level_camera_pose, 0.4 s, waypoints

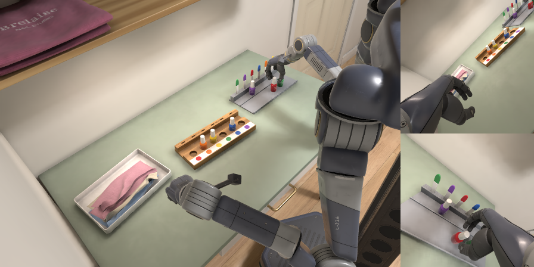R 270 821 1155, 0 100 0, -64 0 77, 33, tips 15 23 124, 23 71 126, 6 71 126, -10 40 66, -21 40 59. L -92 737 475, -4 100 7, 47 9 -88, 21, tips 15 -28 124, 23 -65 125, 6 -65 125, -10 -40 66, -21 -39 59. Base. Camera 895, -6 70 71, 100 8 0
R567705539500600500436500577033t500500500i500500500m500500500r500500500l500500500 L477684369496600507547509412021t500500500i500500500m500500500r500500500l500500500 B500500500

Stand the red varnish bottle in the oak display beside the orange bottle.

R567705539500600500436500577027t500504501i500495500m500495500 L477684369496600507547509412022i500499500m500499500l501500499
